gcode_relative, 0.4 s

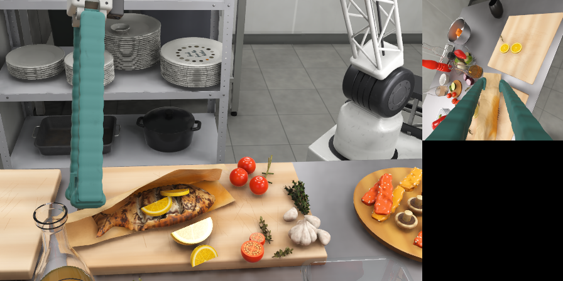R 1030 -67 77, 42 35 -84, -39 -76 -51, 54. Camera 1387 453 573, -65 -52 -55, -64 77 4

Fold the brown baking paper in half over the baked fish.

G91 G1 X2.5 Y4.8 Z-14.1 A-4.3 B2.2 C-0.1 S54.2
